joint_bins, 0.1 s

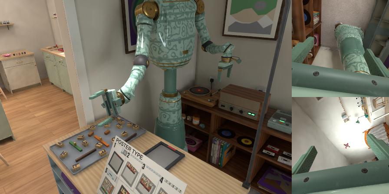R joints 16 19 54 55 36 22 57, 348 -791 1311, 37 -93 6, 26 4 -97, 110. L joints 6 22 -26 108 69 -129 78, 329 207 1189, 0 0 -100, 0 -100 0, 110. Torso joints 768. Base. Camera 1048 -1099 1711, -70 57 -42, 64 76 -4

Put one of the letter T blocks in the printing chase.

145 130 141 112 131 152 109 255 128 128 128 128 128 128 128 255 128 128 128 128
